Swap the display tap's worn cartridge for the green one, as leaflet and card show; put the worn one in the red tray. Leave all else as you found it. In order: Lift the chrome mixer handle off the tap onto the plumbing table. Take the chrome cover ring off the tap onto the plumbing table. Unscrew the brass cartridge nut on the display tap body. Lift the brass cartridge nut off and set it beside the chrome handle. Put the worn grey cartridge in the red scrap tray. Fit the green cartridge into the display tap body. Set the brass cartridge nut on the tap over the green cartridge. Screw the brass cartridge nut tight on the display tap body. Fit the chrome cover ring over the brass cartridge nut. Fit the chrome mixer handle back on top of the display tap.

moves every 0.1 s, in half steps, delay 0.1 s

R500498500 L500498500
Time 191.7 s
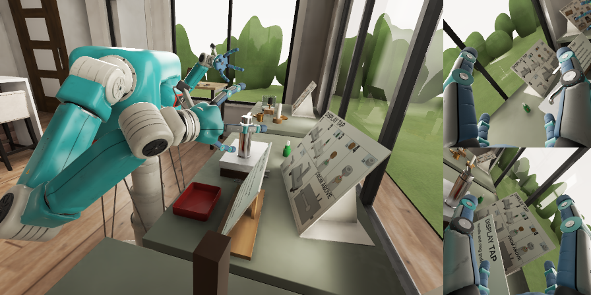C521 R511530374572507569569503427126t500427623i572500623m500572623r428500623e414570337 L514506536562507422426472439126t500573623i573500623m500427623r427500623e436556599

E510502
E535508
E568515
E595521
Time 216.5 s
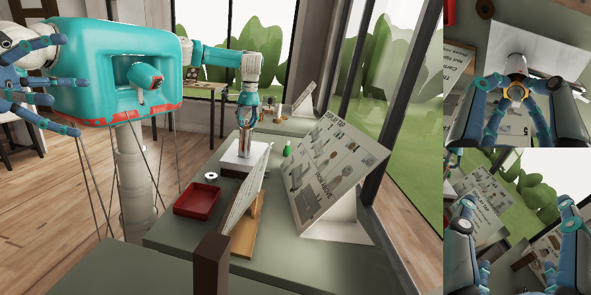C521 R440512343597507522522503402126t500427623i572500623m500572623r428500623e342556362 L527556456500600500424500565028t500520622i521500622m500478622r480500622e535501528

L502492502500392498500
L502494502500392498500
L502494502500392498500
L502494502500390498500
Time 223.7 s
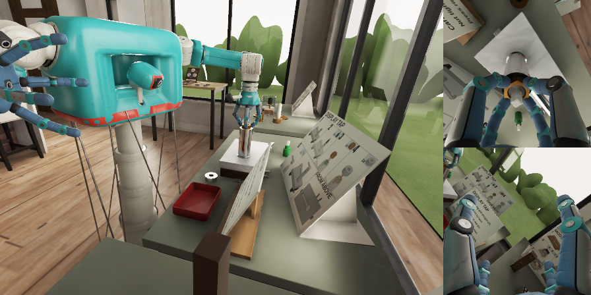C521 R440512343597507522522503402126t500427623i572500623m500572623r428500623e342555362 L527556456500600500400500509027t500520622i521500622m500479622r479500621e535503528

L500496502500392498500
L500496502500392498500
L500494502500392498500
L500494502500392498500
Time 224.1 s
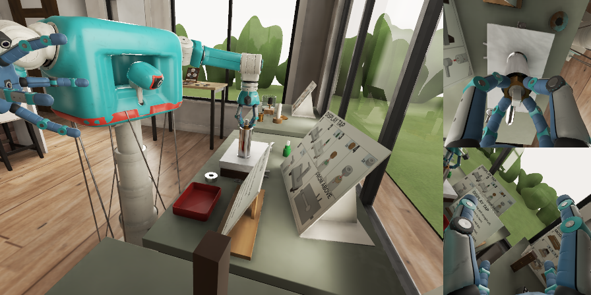C521 R440512342597507522522503402126t500427623i572500623m500572623r428500623e342555362 L527556456500600500426500433027t500520622i521500622m500479622r479500621e535505528

L500496502500392498500e500500500
L500496502500392498500
L500494502500392498500
L500496502500392500500
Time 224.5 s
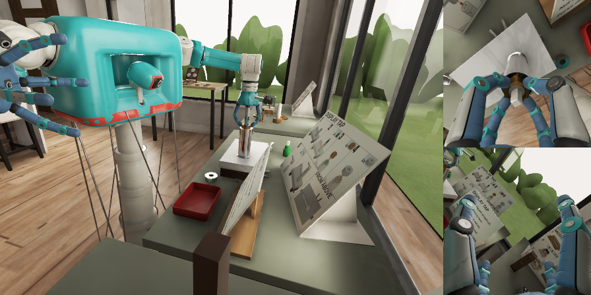C521 R440512342597507522522503402126t500427623i572500623m500572623r428500623e342555362 L527556456500600500498500400027t500520622i521500622m500479622r479500621e534506528

L500496502500392500500
L500496502500392498500
L500496502500392498500
L500496502500392498500
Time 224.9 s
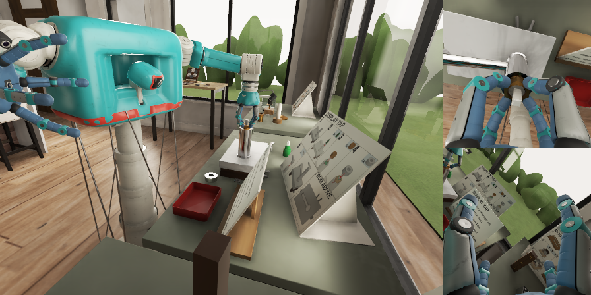C521 R440512342597507522522503402126t500427623i572500623m500572623r428500623e342555362 L527556456500600500572500431027t500520622i521500622m500479622r479500621e534508528

L500496502500392498500
L498496502500392498500
L498496502500392500500
L498496502500392500500
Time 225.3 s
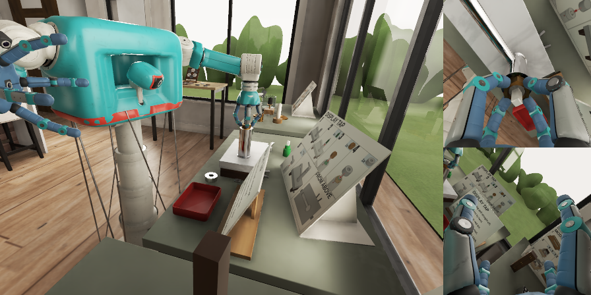C521 R440512342597507522522503402126t500427623i572500623m500572623r428500623e342555362 L527556456500600500600500505027t500520622i521500622m500479622r479500621e534510528

L498496502500392500500
L498496502500396498500
L498496502500420498500
L498496502500446500500
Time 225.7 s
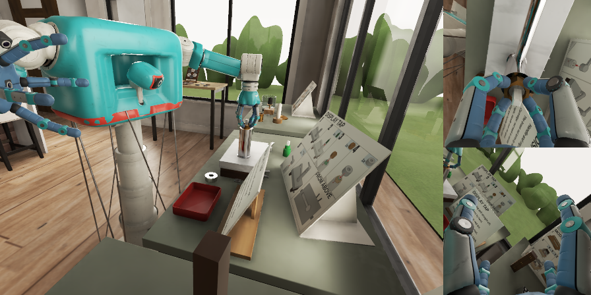C521 R440512342597507522522503402126t500427623i572500623m500572623r428500623e342555362 L527556456500600500563500578027t500520622i521500622m500479622r479500621e533513528

L498496500500472500500
hold
L498496500500498500500
hold
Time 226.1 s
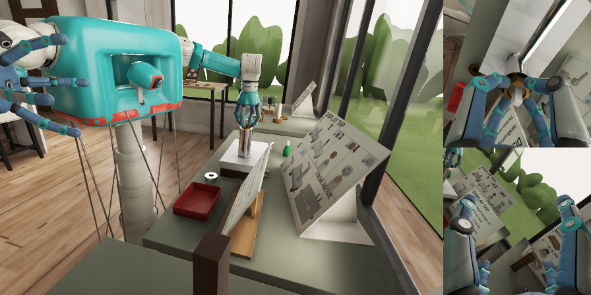C521 R440512343597507522522503402126t500427623i572500623m500572623r428500623e342555362 L527556456500600500552500585027t500520622i521500622m500479622r479500621e533514528

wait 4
L496496501
hold
hold
Lt500483491i475500486m500525486r524500487
L496496501500502500500t500501500i499500500m500501500r501500500
Lt500501500i501500500m500499500r499500500
L498496500502504500500t500502500i502500500m500498500r498500500
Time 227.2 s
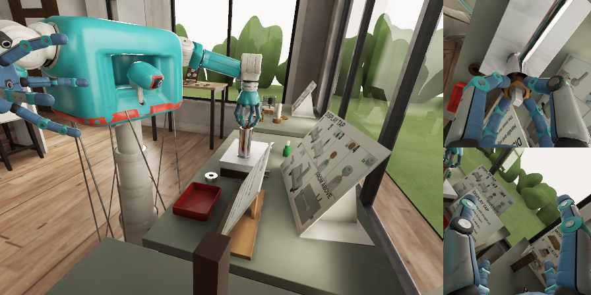C521 R440512343597507522522503402126t500427623i572500623m500572623r428500623e342555362 L527556456500600499552500585029t500521622i522500622m500479622r478500622e533514528

L498498500502512500500t500502500i503500500m500497500r497500500
L498498500500528500500t500505500i505500500m500495500r496500500
L498498502500562500500t500506500i505500500m500494500r495500500
L500498502500592502500t500505500r496500500
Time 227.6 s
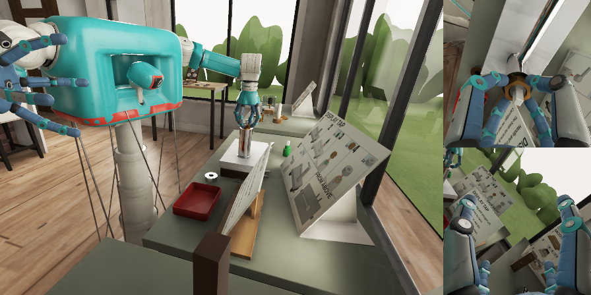C521 R440512343597507522522503402126t500427623i572500623m500572623r428500623e342555362 L527556456500600500562500579037t500525623i525500623m500475623r475500622e533513527

L500498500500606502500r497500501
L500496500500608500500t500500501i501500501m500499501
L498496500500608500500
L498498500500608500500
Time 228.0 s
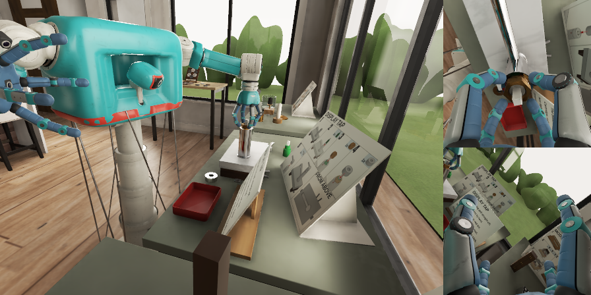C521 R440512343597507522522503402126t500427623i572500623m500572623r428500623e342555362 L527556456500600500599500515046t500530623i529500623m500471623r471500623e534511528

L500498502500610500500
L500498502502610502500
L500496500502608502500
L498498500500608500500
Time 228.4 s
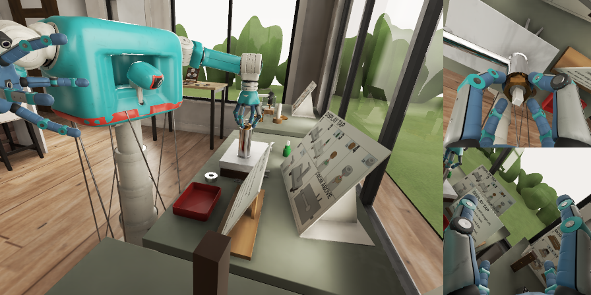C521 R440512343597507522522503402126t500427623i572500623m500572623r428500623e342555362 L527556456500600500578500437045t500529624i529500623m500471623r470500623e534508528

L498498500500608500500
L500496500500608502500
L500498500500610502500
L498498502500610502500
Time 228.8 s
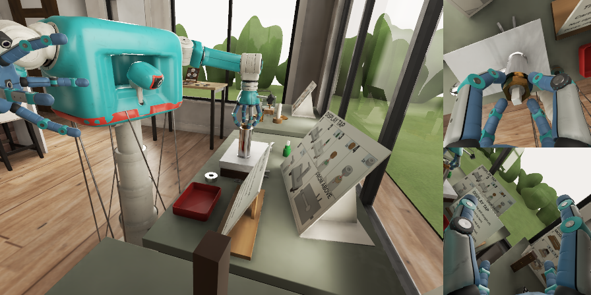C521 R440512343597507522522503402126t500427623i572500623m500572623r428500623e342555362 L527555456500600500496500400045t500529624i529500623m500471623r470500623e534506528

L498498502500608500500
L500498500500608500500
L500498500500608500500
L500496500500608502500
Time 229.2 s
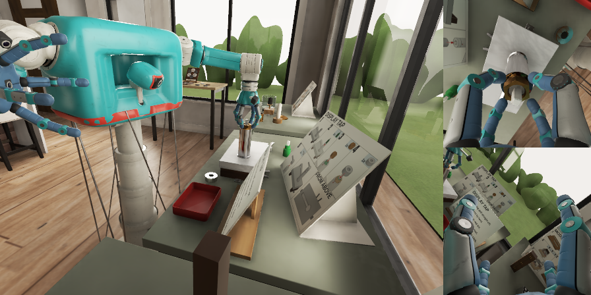C521 R440512343597507522522503402126t500427623i572500623m500572623r428500623e342555362 L527556456500600500430500428045t500529624i529500623m500471623r470500623e535504528

L500496502500610502500
L500498502500610500500
L498498500502608500500
L498498500502610500500
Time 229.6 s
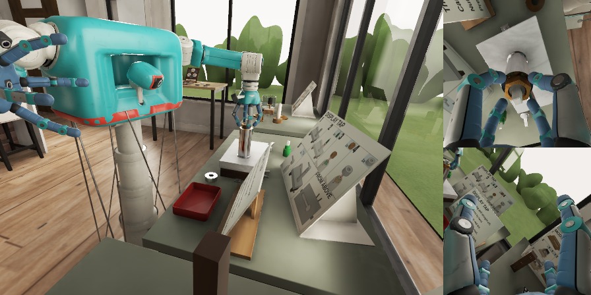C521 R440512343597507522522503402126t500427623i572500623m500572623r428500623e342555362 L527556456500600500400500503045t500529624i529500623m500471623r470500623e535503528

L498498500500610502500
L498498500500604502500t500495500i495500500m500505500r504500500
L500498500500578500500t500494500i494500500m500506500r511500500
L500496500500548500500t500494500
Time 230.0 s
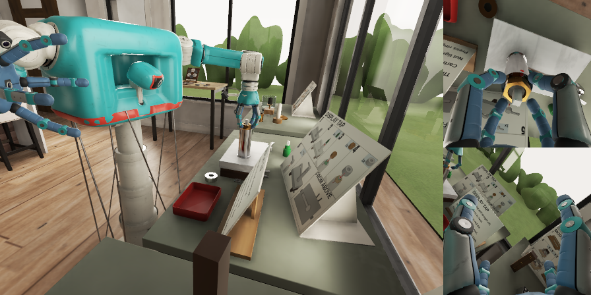C521 R440512343597507522522503402126t500427623i572500623m500572623r428500623e342555362 L527556456500600500439500579041t500527624i528500624m500472624r472500623e535501528

L500496502500522500500t500494500i494500500m500506500r505500500
L498498502500504500500t500495500i494500500m500506500r500500499
L498498500500484500500t500489495i484500493m500515493r516500492
L500498500500464500500t500481489i472500484m500527484r529500483
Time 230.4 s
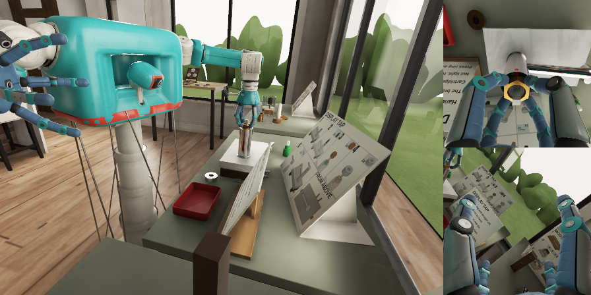C521 R440512343597507522522503402126t500427623i572500623m500572623r428500623e342555362 L527556456500600500450500587031t500522624i523500624m500477624r476500624e535501528

L500498500500434500500t500479487i470500481m500530481r532500481
L500496500500406498500t500481489i472500483m500527484r530500483
L500496500500394498500t500478488i469500480m500530481r533500480
L500496500500394498500t500476485i465500476m500534477r536500476
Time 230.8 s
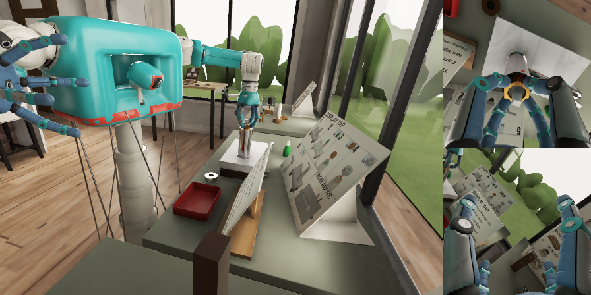C521 R440512343597507522522503402126t500427623i572500623m500572623r428500623e342555362 L527556456500600500417500556028t500521623i522500623m500479623r479500622e535502528

L500496500500392500500i466500476
L500496500498392498500t500477486i467500477m500533478r535500477
L500496500498392498500t500475485i465500475m500535476r536500475
L500496500500392498500e500502502
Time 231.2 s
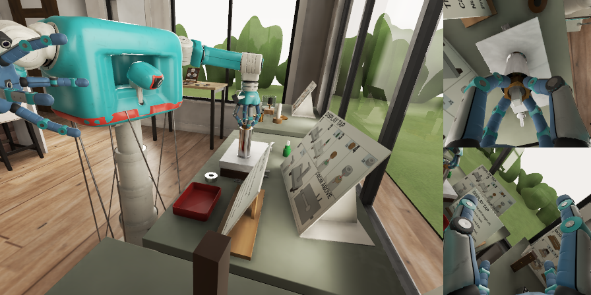C521 R440512343597507522522503402126t500427623i572500623m500572623r428500623e342555362 L527556456500600500403500477028t500520622i521500623m500479623r479500622e535504528

L500496500500392500500t500476485i466500476m499534476r536500476
L500496502500392498500t500477486i467500477m499533477r535500477
L500496502500392498500
L500496502500392498500t500475485i465500475m499535476r536500475
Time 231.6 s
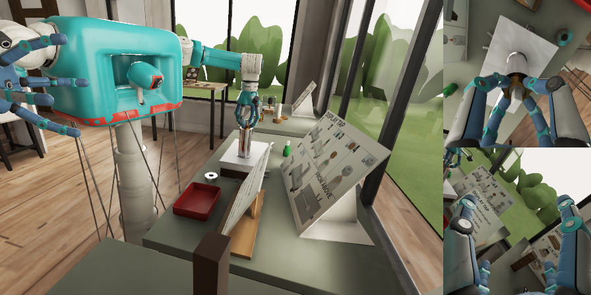C521 R440512343597507522522503402126t500427623i572500623m500572623r428500623e342555362 L527556456500600500450500413028t500520622i521500623m500479623r479500622e535505528

L500496502500392498500t500476485i466500476m499534476r536500476
L500496502500392498500t500475485i465500475m499535475r536500475
L498496502500392498500t500473482i462500471m499538471r540500471
L498496502500392498500t500470479i459500466m499541466r542500466
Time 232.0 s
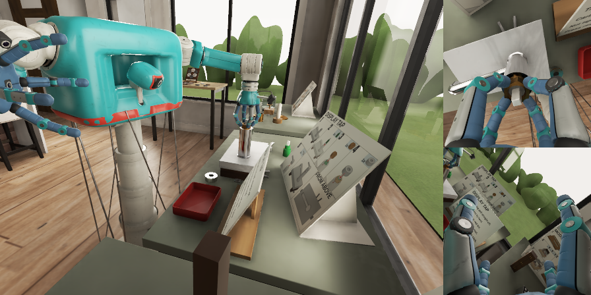C521 R440512342597507522522503402126t500427623i572500623m500572623r428500623e342555362 L527556456500600500529500404028t500520622i521500623m500479623r479500622e534507528

L498496502500392498500t500469477i458500463m499542463r543500463
L498496502500392498500m499542463
L498496502500394498500m499542463e500502500
L498496500500392500500
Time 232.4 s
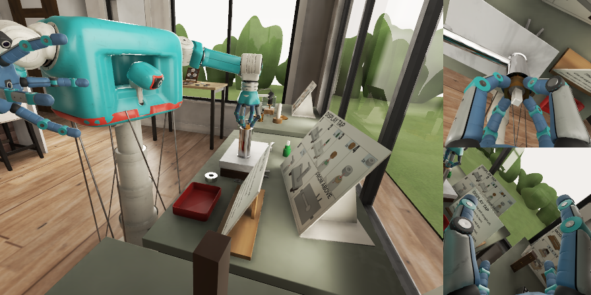C521 R440512342597507522522503402126t500427623i572500623m500572623r428500623e342555362 L527556456500600500590500456027t500520622i521500623m500479622r479500622e534509528

L498494500500392500500t500472481i461500469m499539469r541500469
L498494500500392498500m499538470r540500470
L498496500500392498500t500475485i464500474m499535475r537500475
L498496500500396498500t500477486i467500477m499533478r534500478
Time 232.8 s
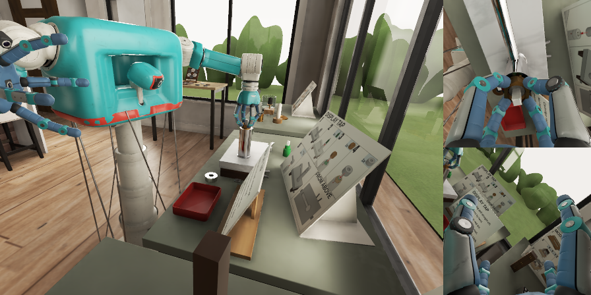C521 R440512343597507522522503402126t500427623i572500623m500572623r428500623e342555362 L527556456500600500593500536028t500520622i521500623m500479622r479500622e534511528

L498496500500418500500m499533478
L498496500500446500500m499533478
L498496500500472500500m498533478
Lm498533478
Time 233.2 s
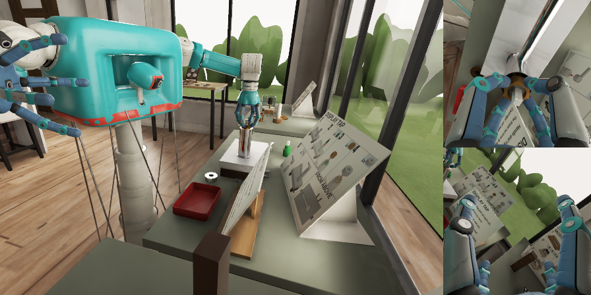C521 R440512343597507522522503402126t500427623i572500623m500572623r428500623e342555362 L527556456500600500555500583028t500520622i521500623m500479622r479500622e533513528

Lm498533478
Lm498533478
Lt500482491i473500485m499526485r527500485
Lt500494497i490500496m499510496r510500496
Lt500501500i501500500m500499500r499500500
Lt500502500i502500500m500498500r498500500
L498498500500504500500t500503500i503500500m500497500r497500500
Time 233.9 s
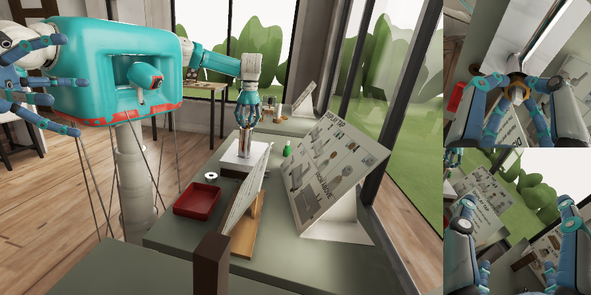C521 R440512343597507522522503402126t500427623i572500623m500572623r428500623e342555362 L527555456500600500552500585032t500522623i523500623m500477623r477500623e533513527

L498498500500514500500t500503500i503500500m500497500r497500500
L498498500500528500500t500506500i506500500m500494500r494500500
L500498500500560500500i505500500r495500500
L500498500500590500500i503500500
